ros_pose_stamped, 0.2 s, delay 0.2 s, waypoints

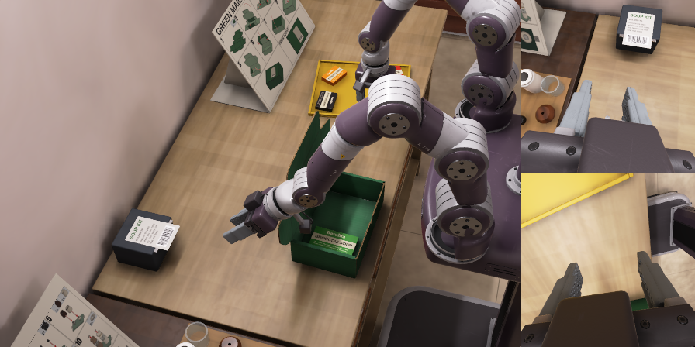R 331 -259 132, -7 1 -100, -100 5 7, 71. L 520 290 222, 73 16 -67, 8 -98 -16, 40. Base. Camera 61 1154 1489, 27 -61 -75, -94 -33 -7
right_pose: {position: {x: 0.3314, y: -0.2587, z: 0.1324}, orientation: {x: 0.690, y: -0.723, z: -0.027, w: 0.020}}
right_gripper: {position: 0.0705}
left_pose: {position: {x: 0.5196, y: 0.2897, z: 0.2216}, orientation: {x: -0.913, y: -0.003, z: -0.398, w: 0.089}}
left_gripper: {position: 0.0404}
base: {forward: 0.0000, left: 0.0000, turn_left: 0.000}

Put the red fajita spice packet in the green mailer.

right_pose: {position: {x: 0.3644, y: -0.3849, z: 0.1124}, orientation: {x: 0.467, y: -0.884, z: -0.003, w: 0.001}}
left_pose: {position: {x: 0.5196, y: 0.2906, z: 0.2213}, orientation: {x: -0.913, y: -0.003, z: -0.398, w: 0.089}}
base: {forward: -0.0001, left: 0.0000, turn_left: 0.000}
